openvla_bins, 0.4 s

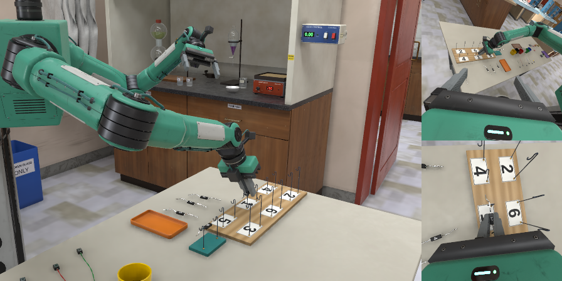R 116 152 1221, 37 79 49, 82 -3 -58, 9. L -31 -248 1461, 18 73 -66, -90 -16 -42, 110. Camera 560, 1 -95 -30

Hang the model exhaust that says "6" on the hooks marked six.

128 128 128 128 128 128 70 128 128 128 128 128 128 255
